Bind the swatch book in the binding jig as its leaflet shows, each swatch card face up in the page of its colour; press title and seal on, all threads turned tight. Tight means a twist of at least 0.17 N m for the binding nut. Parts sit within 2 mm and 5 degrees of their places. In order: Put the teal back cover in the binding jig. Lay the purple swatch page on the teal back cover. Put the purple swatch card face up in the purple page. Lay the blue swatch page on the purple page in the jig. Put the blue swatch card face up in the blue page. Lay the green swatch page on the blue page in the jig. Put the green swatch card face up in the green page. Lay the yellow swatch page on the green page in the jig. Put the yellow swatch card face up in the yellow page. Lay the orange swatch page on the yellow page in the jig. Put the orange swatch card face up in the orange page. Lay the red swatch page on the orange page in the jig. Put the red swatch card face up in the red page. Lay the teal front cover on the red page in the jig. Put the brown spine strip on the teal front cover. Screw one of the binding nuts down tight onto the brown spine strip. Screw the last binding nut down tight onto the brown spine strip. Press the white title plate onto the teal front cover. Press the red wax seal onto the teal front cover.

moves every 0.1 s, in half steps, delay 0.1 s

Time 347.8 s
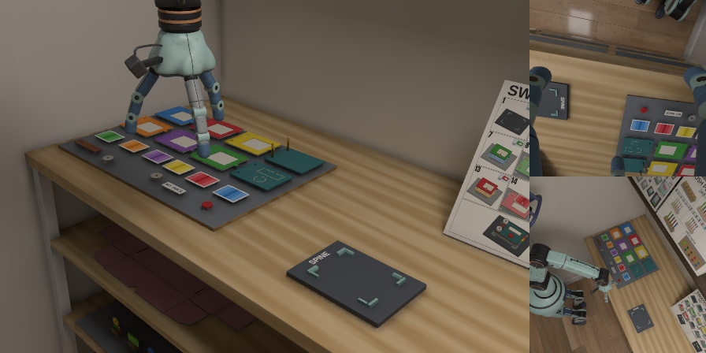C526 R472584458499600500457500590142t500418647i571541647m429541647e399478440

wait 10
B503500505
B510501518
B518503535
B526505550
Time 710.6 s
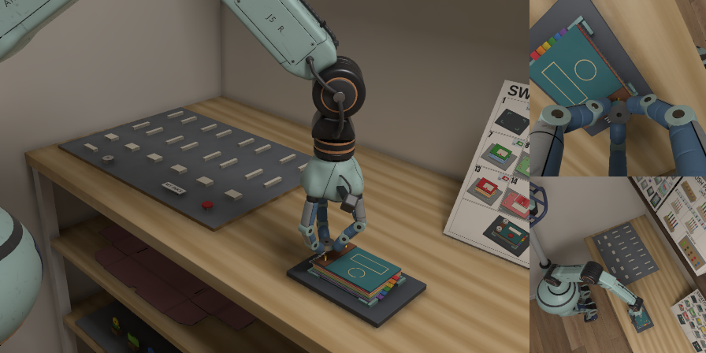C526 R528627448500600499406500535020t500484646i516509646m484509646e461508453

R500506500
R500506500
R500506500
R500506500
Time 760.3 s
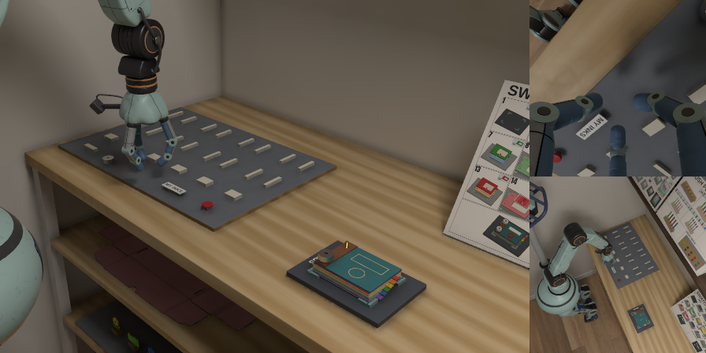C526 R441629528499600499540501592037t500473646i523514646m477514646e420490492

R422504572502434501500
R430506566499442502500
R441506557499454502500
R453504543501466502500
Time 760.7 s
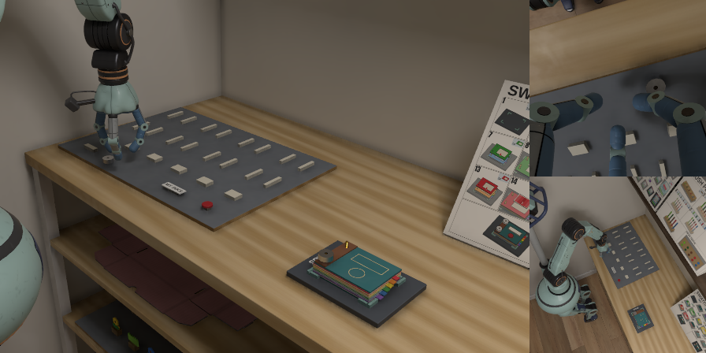C526 R424630543500600498493502600037t500473646i523514646m477514646e412493500

R467502530502476501500
R481502516502488501500
R495500505
hold
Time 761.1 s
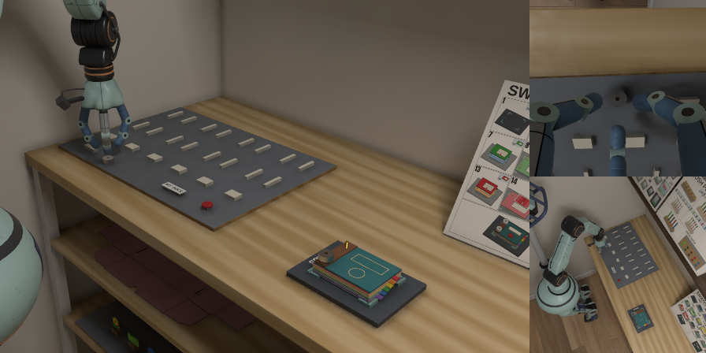C526 R416631550500600499473501596037t500473646i523514646m477514646e409495504

hold
hold
R500514500
R501530498
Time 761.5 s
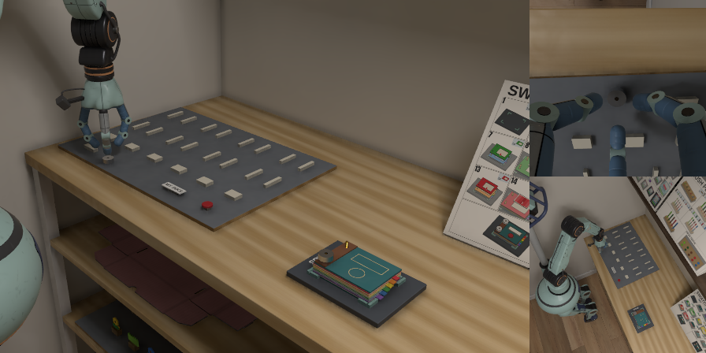C526 R416631550499600499474501596037t500473646i523514646m477514646e409495504

R501532498
R498528499
R500518500
R500510500
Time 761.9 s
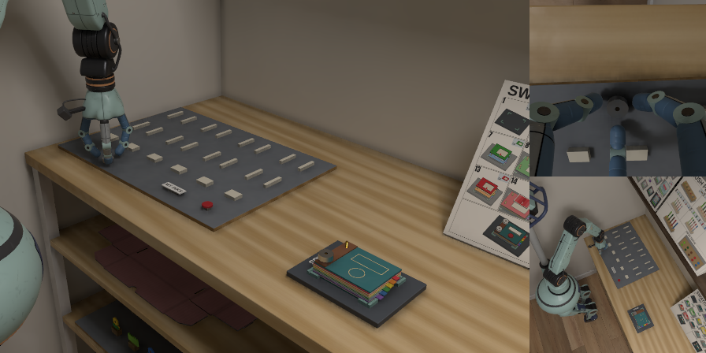C526 R416637550499600499474501597037t500473646i523514646m477514646e410499508

R500504500
R500502500
hold
hold
Rt500505500i496497500m503498500
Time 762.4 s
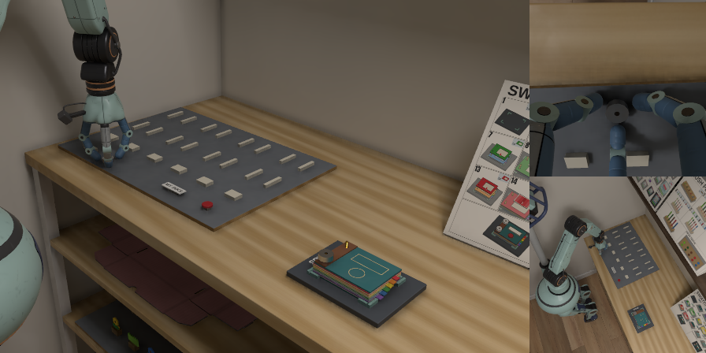C526 R416639550499600499474501596037t500473646i523514646m477514646e410500509

hold
hold
Rt500505500i496498500m503498500
Rt500505500i496498500m503498500
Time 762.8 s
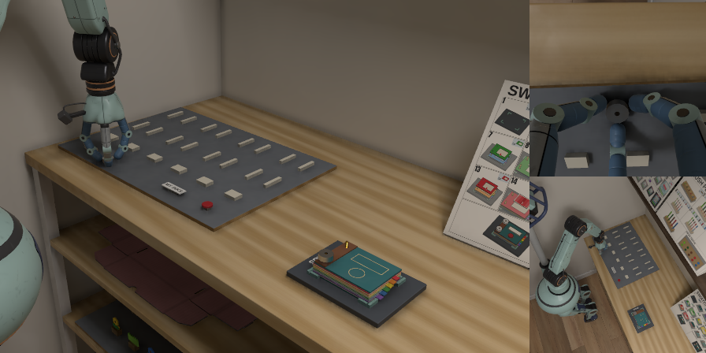C526 R416639550499600499474501596029t500478646i519511646m480512646e410499509

Ri496498500m503498500
Rt500505500i496498500m504498500
Rt500502500i500499500
Ri498499499m501500499
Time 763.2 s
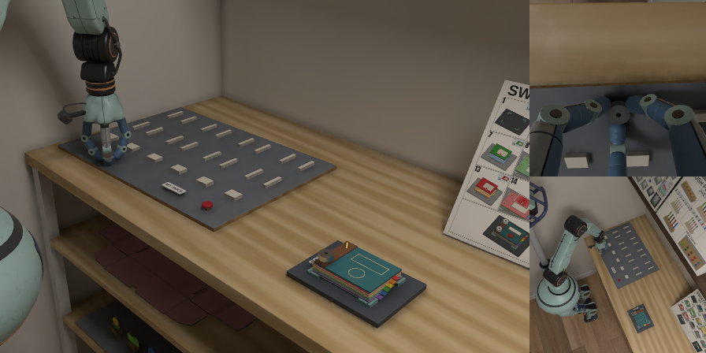C526 R416639550499600499474501596022t500483647i516510647m482510647e410499509

Rt500504498i494496497m505497498
Rt500507496i490494495m508495496
Rt500506497
Rm507496497
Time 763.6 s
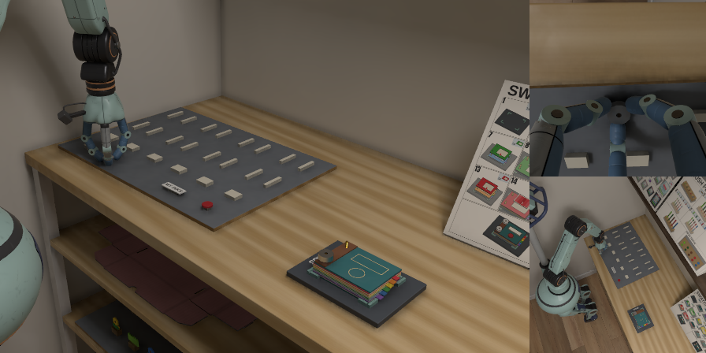C526 R416639550499600499474501596020t500484646i515509646m483509646e410499509

hold
Ri492495496
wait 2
R500496500
R500492500
R500488500
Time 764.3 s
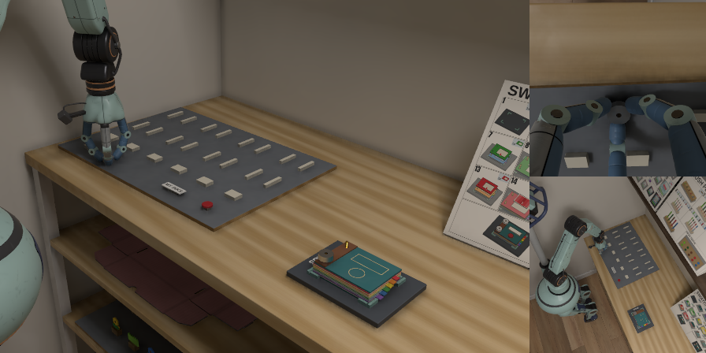C526 R416638550499600499474501597020t500484646i515509646m483509646e410499509

R501480498500498500500
R508462492
R521448485500494500500
R547454465500488500500
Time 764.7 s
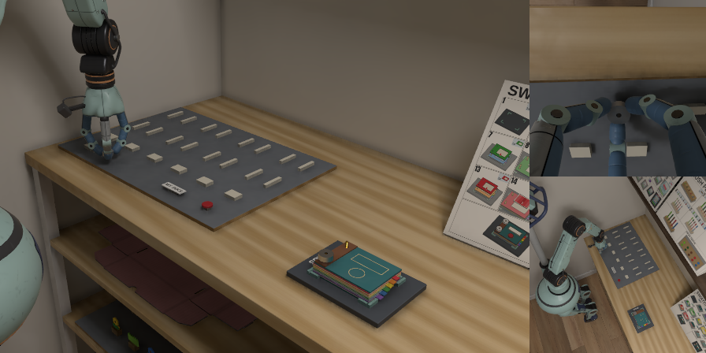C526 R417633549500600499473501596020t500484646i515509646m483509646e410496505

R570470447498484499500
R583486438498480499500
R586496436498478499500
R588500435498478499500
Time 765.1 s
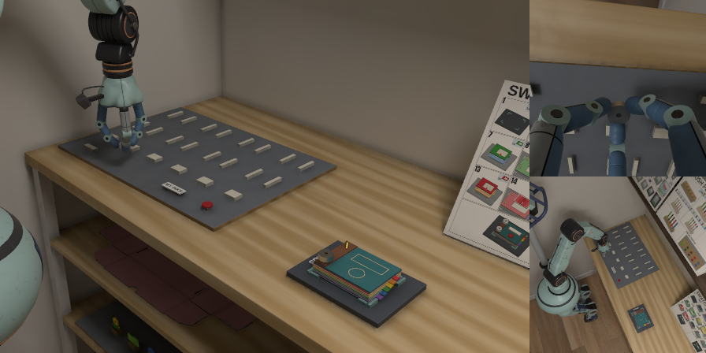C526 R431626539499600499462500592020t500484646i515509646m483509646e414490495

R589500433498478499500
R587500432501478498500
R589500433501478498500
R589500433499478498500
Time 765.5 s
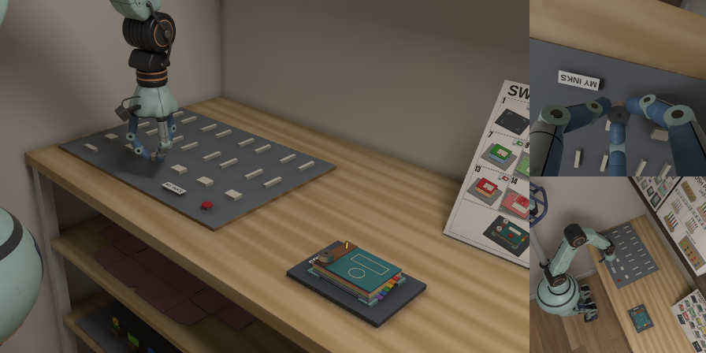C526 R450626525499600499447500585020t500484646i515509646m483509646e423489488

R589502433499478498500
R589502433498478499500m508497497
R586500434498480499500
R589500433499480498500
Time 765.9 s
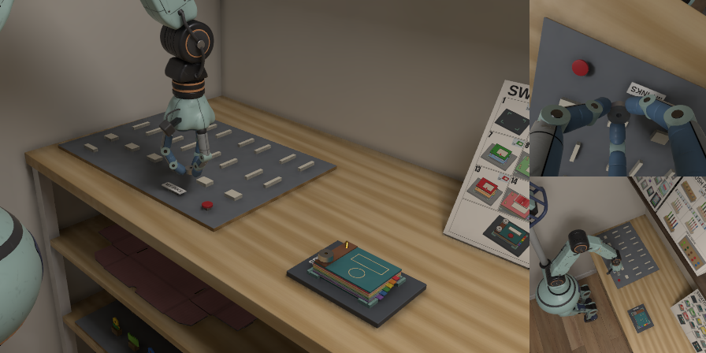C526 R469626510499600500433499574020t500484646i515509646m483509646e432491482

R589500433499478498500
R588500435499478498500
R589500433498478499500
R586500434498478499500
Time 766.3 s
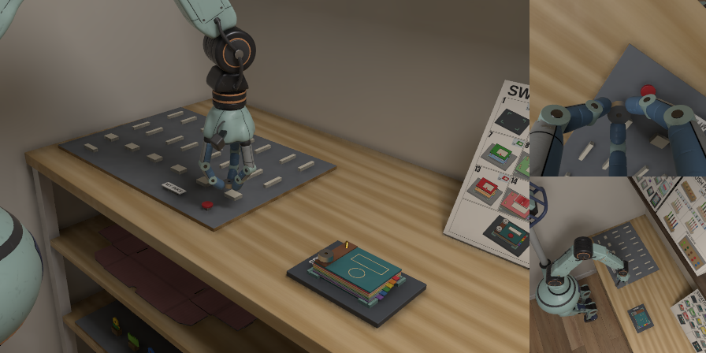C526 R489626496499600500422499563020t500484646i515509646m484510646e441494476

R587502432499478498500
R589502433499478498500
R586500434498478499500
R586500434498480499500
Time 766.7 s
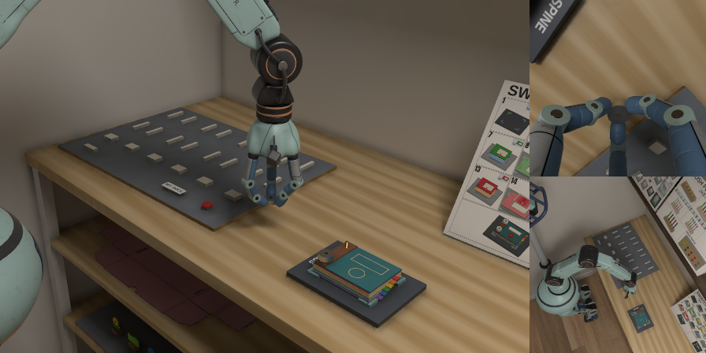C526 R508626481499600499412499548020t500484646i515509646m484510646e451500469

R586500436499480498500
R578500440501480498500
R568500448501482498500
R553500458498486499500
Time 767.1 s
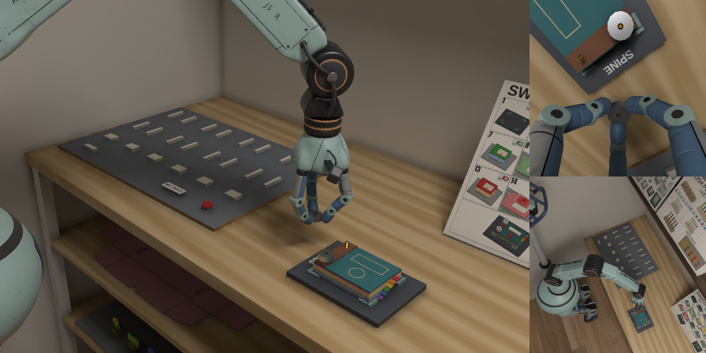C526 R527626468499600499406499534020t500484646i515509646m484510646e460508462

R536498473498492499500
R520498487501496498500
R505500495
hold
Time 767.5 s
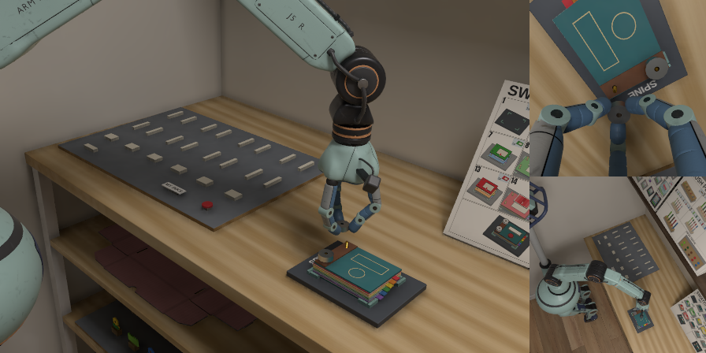C526 R536626461499600499404499527020t500484646i515509646m484510646e465513458

hold
R500500500498500499500
hold
hold
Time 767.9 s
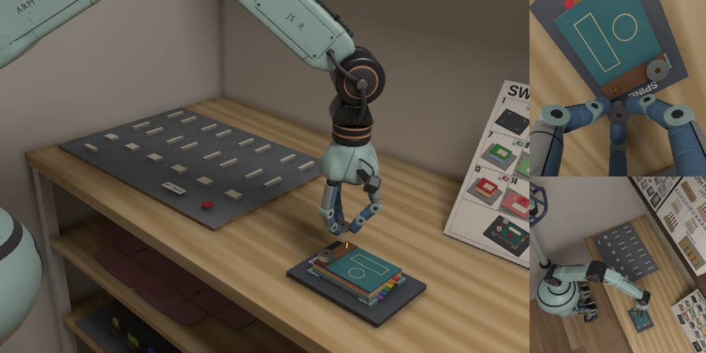C526 R536626461500600499404500527020t500484646i515509646m484510646e464513458

hold
R503502497
R506502493
R506502491502500501500
R505502489
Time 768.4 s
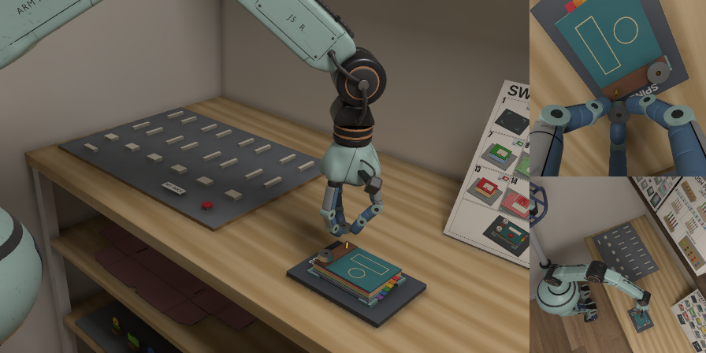C526 R536626460500600499404500527020t500484646i515509646m484510646e465514458

R505502489
R505504491i491496496m507496497
R504506495
R501508498
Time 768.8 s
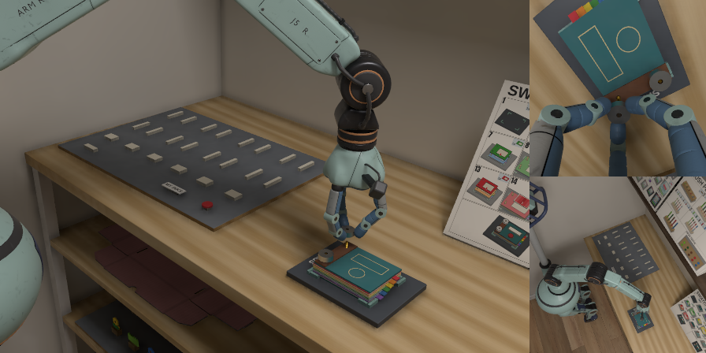C526 R537627458499600499404500527020t500484646i515509646m484510646e466515457

R500508500
R500508500
R500508500
R500508500
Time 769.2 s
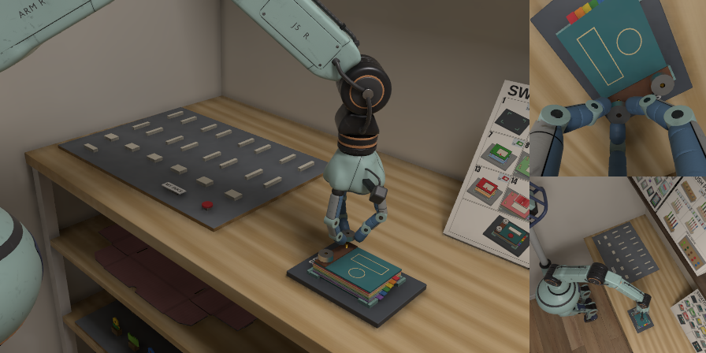C526 R537628458499600499404500527020t500484646i515509646m483509646e466516457

R500508500
R500508500
R500506500
R500506500
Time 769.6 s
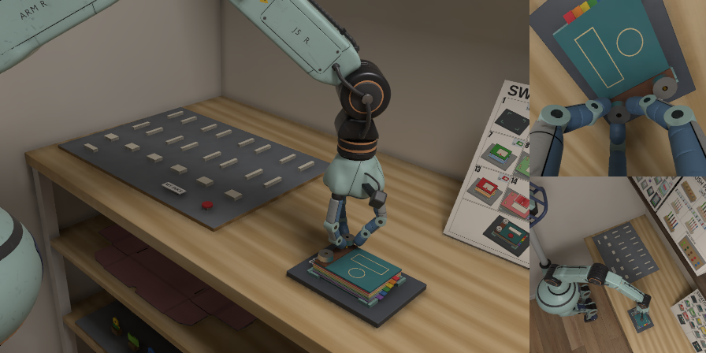C526 R537630458499600499404500527020t500484646i515509646m483509646e467517457

R500508500
R500508500
R500500500
hold
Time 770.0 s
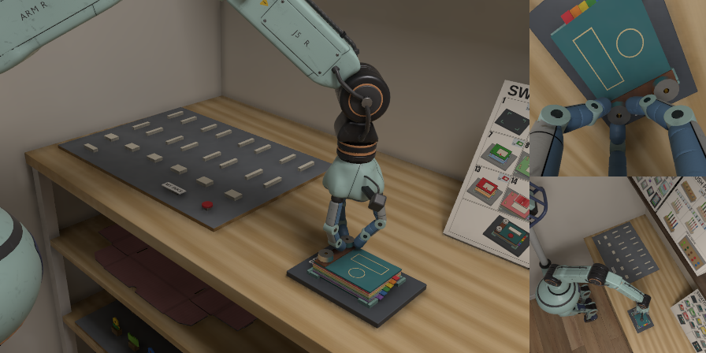C526 R537631458500600499404500527019t500484646i515509646m484509646e467517457

hold
hold
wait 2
R500502500500550500500
R499502498501598498500
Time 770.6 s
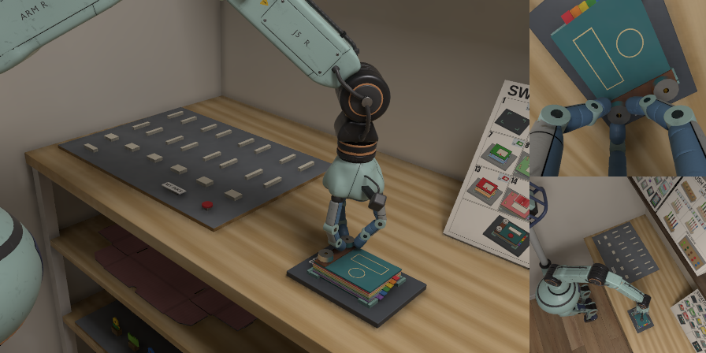C526 R537631458499600499405500531019t500484646i515509646m484509646e467517457

R499502498501614498500
R499502498500616500500
R499502498502618501500
R498502499501616498500
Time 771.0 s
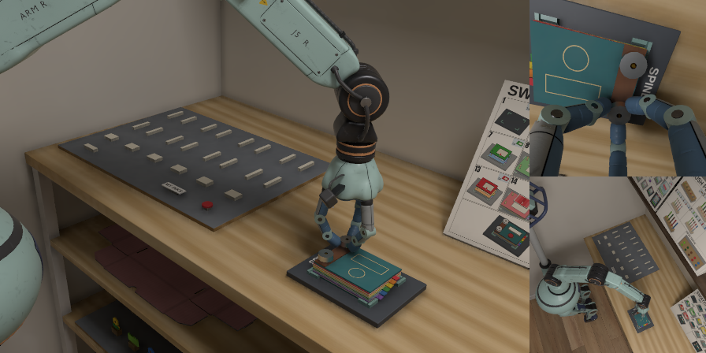C526 R537631458499600499462500593019t500484646i515509646m484510646e467517457

R498502499500616500500
R498502499500616500500
R498502499501618498500
R498502501501616498500
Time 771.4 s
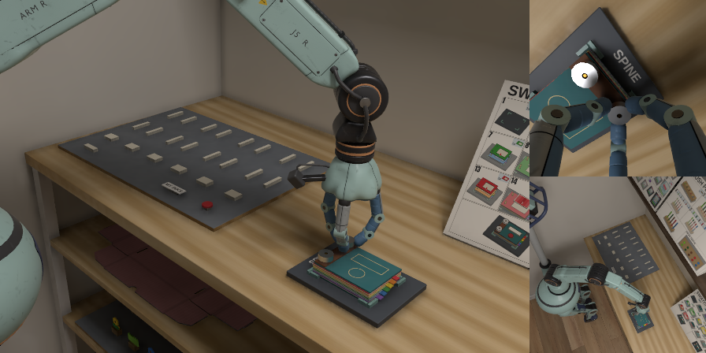C526 R537631458500600499548501588020t500484646i515509646m484510646e467517457

R498502501502616501500
R499502502502616501500
R499502502500616500500
R499502502501616498500
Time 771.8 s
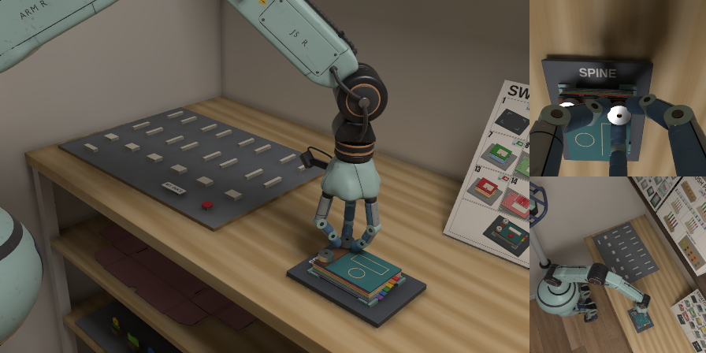C526 R536631458499600500598501518020t500484646i516509646m484510646e467517457

R499502502501616498500
R499502502500616500500
R501502502500614500500
R502502501501614498500
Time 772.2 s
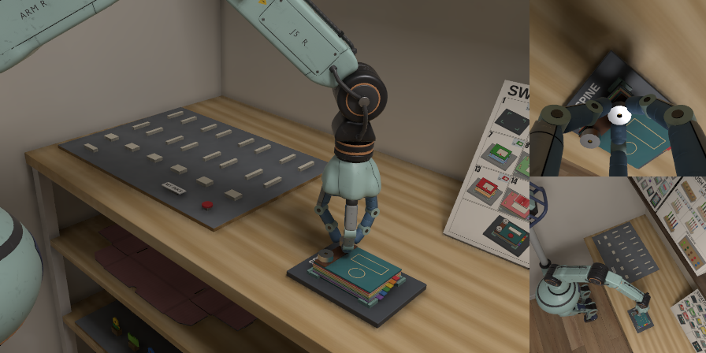C526 R537631458499600499577500436020t500484646i516509646m484510646e467517457

R502502501501616498500
R502502501502618499500
R502504501502616499500
R502502501500616500500
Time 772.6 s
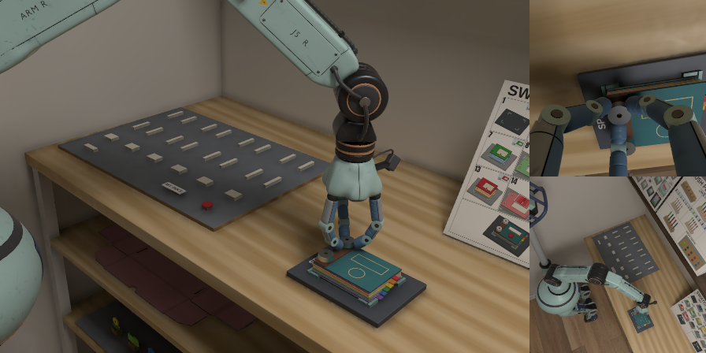C526 R537631459500600500500500400019t500484646i516509646m484510646e467517457

R502502499500618500500
R502504499501618498500t501504498i491497496m506495496
R501502498501616498500
R501502498500608500500
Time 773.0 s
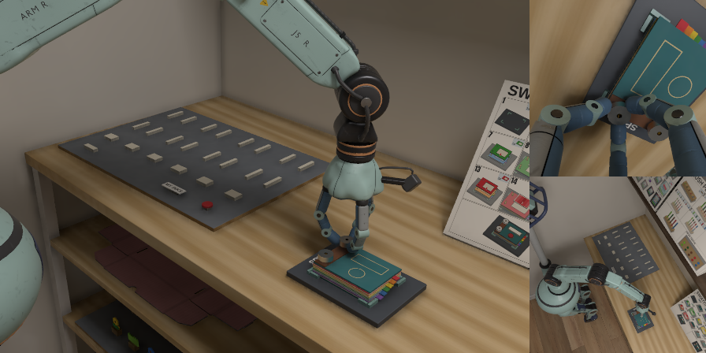C526 R537631458500600499422500437019t500484646i516509646m484510646e467517457

R500502500500566500500
R500502500500524500500
hold
hold
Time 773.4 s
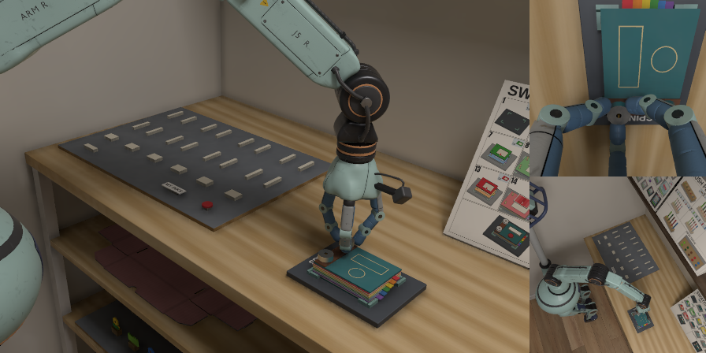C526 R537631458500600499403499474020t500483646i515509646m484509645e467517457

Rt501504499i493498498m505497498
Rt500501499i498499499m502499499
Rt500499500i501501500m499501500
Rt500497500i503502500m497502500
Rt500497500
Rm498501500
R500500500500490500500t500497500m501500500
R500498500500450500500i501501500m500500501
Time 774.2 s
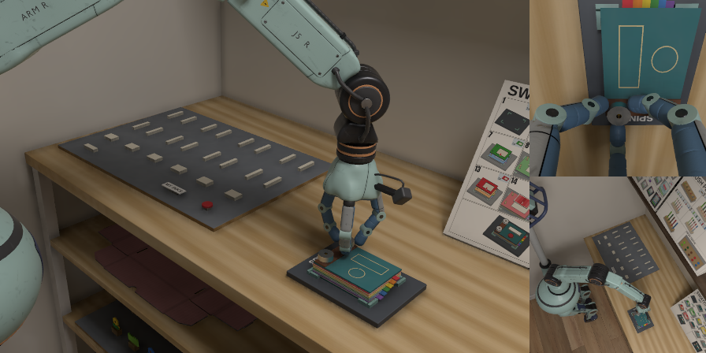C526 R537632458499600499404499474026t500480646i518511646m481511645e467518457

R498496499500408500500
R498494499500388500500
R498494499499384502500i501500500
R498496499499384502500
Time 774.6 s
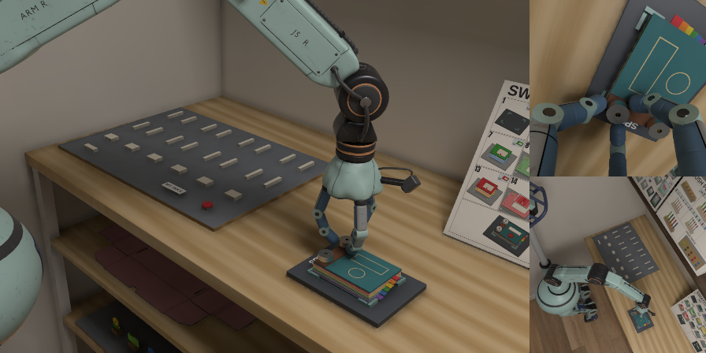C526 R537631458500600499434499425029t500478646i519511646m481511646e467517457

R500500500500384500500
R500500500500386500500
R500500500499384502500
R500500500499384502500
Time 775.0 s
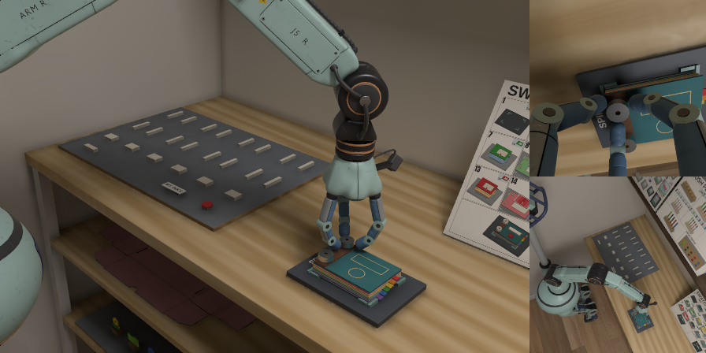C526 R537631458500600499516500401029t500478646i520511646m481511646e467517457

R500500500500384500500
R500500500500382500500
R500500500499384502500
R500500500499384502500
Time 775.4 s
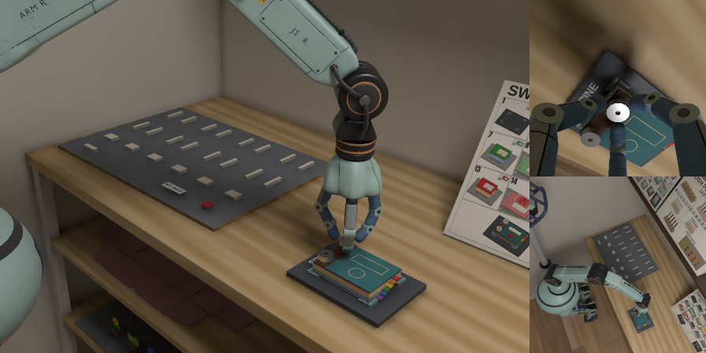C526 R537631458500600500587500451029t500478646i520511646m481511646e467517457

R500500500500384500500
R500500500500384500500
R500500500500386500500
R500500500498384501500
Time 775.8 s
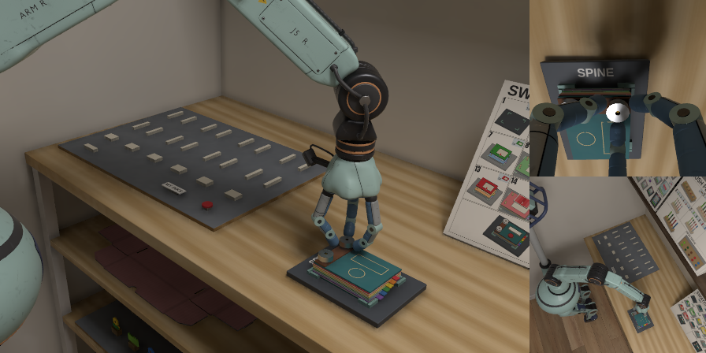C526 R537630458500600500593500536029t500478646i520511646m481511646e467517457

R500500500498384501500
R500500500500384500500
R500500500500384500500
R500500500499384502500
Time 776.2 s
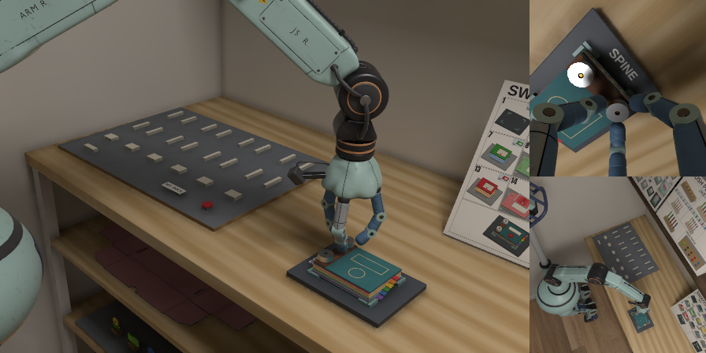C526 R537631458500600500532500595029t500478646i520511646m481511646e467517457

R500500500499384502500
R500502500500386500500
R500502500500384500500
R500502500498384499500
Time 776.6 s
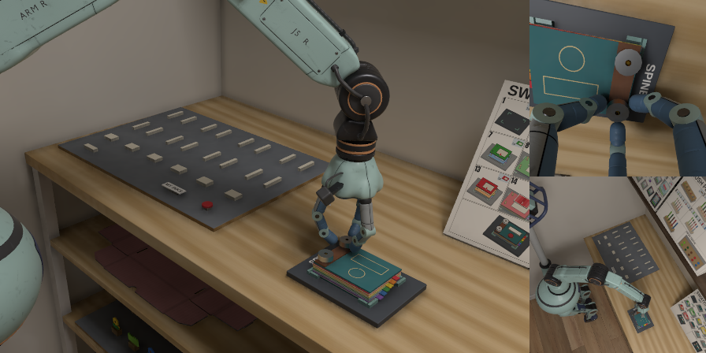C526 R537631458499600500447500585029t500478646i520511646m481511646e467517457

R500502500498390499500
R500500500500434500500
R500500500500478500500
hold
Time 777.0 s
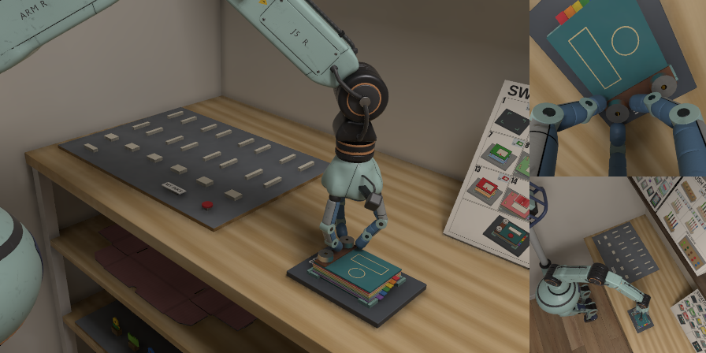C526 R537631458500600500404500528029t500478646i520511646m481511646e467517457

R500500500500500500500
hold
Rt500504500i496498500m504498500
hold
Ri496498500m504498500
Rt500504500i496498500m504498500
